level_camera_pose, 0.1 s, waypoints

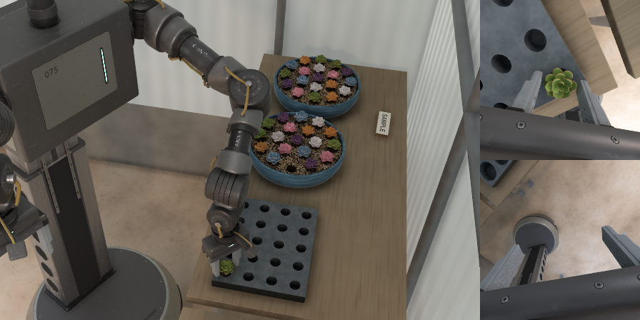R -352 805 588, 0 100 0, -64 0 -77, 110. L -14 1233 916, 0 100 0, -83 0 -55, 49. Base. Camera 1289, 1 69 73, 100 -2 0
R412701397500600500436500423110 L496808479500600500417500445049 B500500500

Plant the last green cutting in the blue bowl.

L497809479500600500416500446046 B501500500
